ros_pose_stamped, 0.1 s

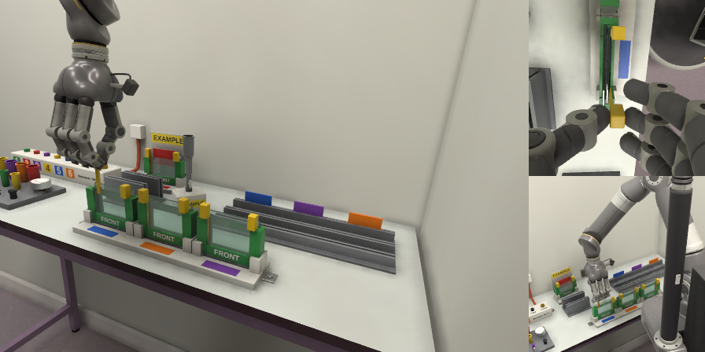R 384 301 164, -8 -2 -100, -96 -28 8, 11, tips 0 -18 176, 30 15 178, 0 16 179, -30 15 177. Camera 120 -325 328, 76 58 -30, 62 -78 7
pose: {position: {x: 0.3841, y: 0.3014, z: 0.1644}, orientation: {x: 0.799, y: -0.600, z: -0.024, w: 0.031}}
gripper: {position: 0.0111}
thumb: {thumb_x: 0.0000, thumb_y: -0.0185, thumb_z: 0.1760}
index: {index_x: 0.0303, index_y: 0.0149, index_z: 0.1777}
middle: {middle_x: 0.0000, middle_y: 0.0160, middle_z: 0.1787}
ring: {ring_x: -0.0303, ring_y: 0.0148, ring_z: 0.1774}

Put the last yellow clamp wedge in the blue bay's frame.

pose: {position: {x: 0.3853, y: 0.3059, z: 0.1612}, orientation: {x: 0.799, y: -0.600, z: -0.025, w: 0.030}}
gripper: {position: 0.0000}
thumb: {thumb_x: 0.0000, thumb_y: -0.0160, thumb_z: 0.1747}
index: {index_x: 0.0303, index_y: 0.0138, index_z: 0.1777}
middle: {middle_x: 0.0000, middle_y: 0.0127, middle_z: 0.1775}
ring: {ring_x: -0.0303, ring_y: 0.0143, ring_z: 0.1773}
